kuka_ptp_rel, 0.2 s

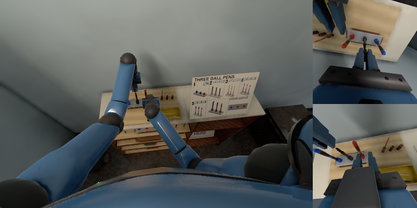R joints -30 3 99 -28 -58 35, 583 -29 149, 79 0 -61, -1 -100 0, 22. L joints -16 40 67 0 -107 15, 633 60 189, 0 0 -100, 0 100 0, 12. Torso joints 808. Base. Camera 98 -9 859, 52 -7 -85, -13 -99 0

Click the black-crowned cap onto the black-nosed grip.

L: PTP_REL {A1 0.03, A2 -0.12, A3 -0.74, A4 0.01, A5 0.84, A6 -0.28}
L: GRIP(0.1)
